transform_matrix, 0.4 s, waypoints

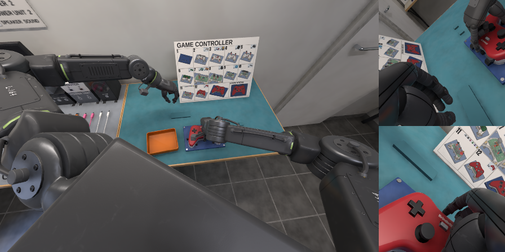R 402 116 37, 0 0 -100, 82 58 0, 52, tips 13 -5 105, 13 83 105, 6 37 62, -9 34 54, -18 33 49. L 431 306 122, 0 0 -100, -65 76 0, 8, tips 13 -29 104, 20 -50 105, 5 -49 105, -8 -34 56, -18 -33 50. Base. Head 29 59. Camera 113 35 568, 45 25 -86, 48 -88 0
right matrix: -0.579 0.815 0.002 0.402 0.815 0.579 0.001 0.116 0.000 0.002 -1.000 0.037; gripper: 0.052; thumb: 0.013 -0.005 0.105; index: 0.013 0.083 0.105; middle: 0.006 0.037 0.062; ring: -0.009 0.034 0.054; little: -0.018 0.033 0.049
left matrix: -0.762 -0.647 -0.003 0.431 -0.647 0.762 0.002 0.306 0.001 0.003 -1.000 0.122; gripper: 0.008; thumb: 0.013 -0.029 0.104; index: 0.020 -0.050 0.105; middle: 0.005 -0.049 0.105; ring: -0.008 -0.034 0.056; little: -0.018 -0.033 0.050
base: 0.000 0.000 0.000
head: 0.502 1.024

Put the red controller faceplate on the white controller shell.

right matrix: -0.579 0.815 0.002 0.406 0.815 0.579 0.002 0.107 0.000 0.002 -1.000 0.068; gripper: 0.051; thumb: 0.013 -0.005 0.104; ring: -0.009 0.034 0.055; little: -0.017 0.033 0.050
left thumb: 0.012 -0.029 0.104
